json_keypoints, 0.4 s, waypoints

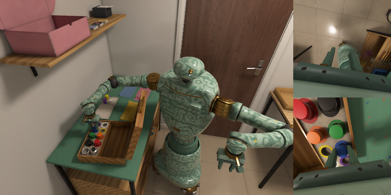R 521 -462 859, -1 -1 -100, 51 -86 1, 31. L 344 369 947, 0 0 -100, 36 -93 0, 41. Base. Camera 944 355 1750, -63 -50 -60, -61 79 -2
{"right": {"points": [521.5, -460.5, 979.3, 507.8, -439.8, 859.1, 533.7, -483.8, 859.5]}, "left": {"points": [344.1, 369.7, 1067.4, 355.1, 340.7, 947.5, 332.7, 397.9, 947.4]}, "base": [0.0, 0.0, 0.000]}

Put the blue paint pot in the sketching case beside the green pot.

{"right": {"points": [521.1, -461.0, 978.9, 503.5, -433.8, 858.7, 537.0, -490.7, 859.1]}, "left": {"points": [344.1, 369.8, 1067.4, 355.1, 340.8, 947.5, 332.7, 398.0, 947.3]}}
